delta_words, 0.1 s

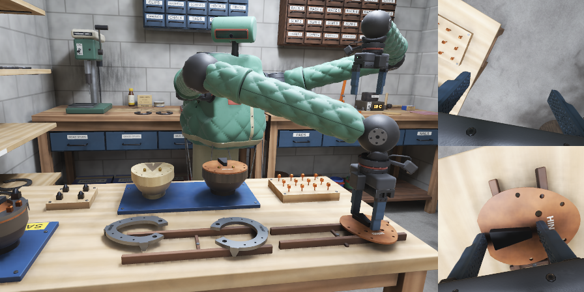R 366 342 702, -1 100 0, 16 0 -99, 70. L 499 57 1062, 0 100 0, 90 0 43, 110. Base. Camera 1198, 1 24 97, 100 -2 0

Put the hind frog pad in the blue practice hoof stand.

R right 0 tipaway 0 close 21 L right 0 B500500500
